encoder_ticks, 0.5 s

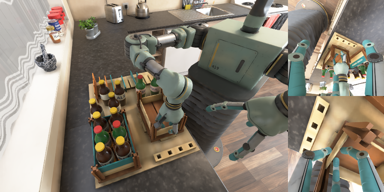R joints 95 17 -94 103 -120 104 -14, 457 -20 75, 2 0 -100, -39 -92 -1, 28, tips 0 -22 146, 19 11 146, -18 11 146. L joints 98 49 -67 117 -105 115 70, 410 165 242, 3 -34 -94, 83 53 -17, 142, tips 0 82 147, 71 -41 147, -71 -40 147. Torso joints 377. Base. Camera 743 155 607, -45 -53 -72, -75 66 -2
3129,2244,977,3221,685,3231,1891,28,0,-22,146,19,11,146,-18,11,146,3164,2609,1286,3379,855,3354,2842,142,0,82,147,71,-41,147,-71,-40,147,377,0,0,2048

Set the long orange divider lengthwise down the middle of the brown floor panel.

3231,2324,1005,3218,752,3311,1882,28,0,-22,146,19,11,146,-19,11,146,3164,2608,1286,3379,855,3354,2843,142,0,82,147,71,-41,147,-71,-41,147,377,0,0,2048
